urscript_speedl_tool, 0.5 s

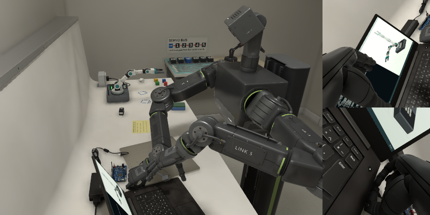R -102 766 815, -15 95 26, -93 -5 -37, 5, tips 16 26 90, 16 50 92, 6 37 53, -9 36 47, -18 35 43. L 20 518 601, 0 100 1, 98 0 -18, 81, tips 13 10 103, 17 -89 104, 3 -85 105, -11 -89 102, -24 -87 86. Base. Camera 1525, 0 44 90, 100 -1 0

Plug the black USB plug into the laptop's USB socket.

speedl(in_tool([0.000, 0.000, 0.000, 0.00, 0.00, 0.00]), a=5) # right
rq_move(255) # right
set_thumb([0.000, 0.000, 0.000]) # right
set_index([0.000, 0.000, 0.000]) # right
set_middle([0.000, 0.000, 0.000]) # right
set_ring([0.000, 0.000, 0.000]) # right
set_little([0.000, 0.000, 0.000]) # right
speedl(in_tool([0.000, 0.000, 0.000, 0.00, 0.00, 0.00]), a=5) # left
rq_move(65) # left
set_thumb([0.000, 0.000, 0.000]) # left
set_index([-0.006, 0.000, 0.000]) # left
set_middle([0.004, 0.071, -0.073]) # left
set_ring([0.005, 0.097, -0.087]) # left
set_little([0.011, 0.103, -0.073]) # left
set_base([0.000, 0.000, 0.000])
